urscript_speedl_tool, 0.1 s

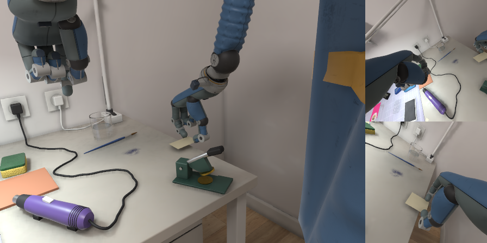R 2 379 905, -1 100 1, -63 -2 78, 25, tips 29 31 178, 32 94 181, 11 70 115, -19 66 102. L -241 134 562, 0 100 0, 62 0 -79, 0, tips 56 -124 151, 50 -176 194, 9 -64 103, -18 -60 95. Camera 399, -2 33 94, 100 5 0

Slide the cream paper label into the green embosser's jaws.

speedl(in_tool([0.033, -0.107, -0.013, -0.01, 0.01, -0.26]), a=5) # right
rq_move(239) # right
set_thumb([0.000, 0.000, 0.000]) # right
set_index([0.000, 0.000, 0.000]) # right
set_middle([0.000, 0.000, 0.000]) # right
set_ring([0.000, 0.000, 0.000]) # right
speedl(in_tool([0.000, 0.000, 0.000, 0.00, 0.00, 0.00]), a=5) # left
rq_move(255) # left
set_thumb([0.000, 0.000, 0.000]) # left
set_index([0.000, 0.000, 0.000]) # left
set_middle([0.000, 0.000, 0.000]) # left
set_ring([0.000, 0.000, 0.000]) # left
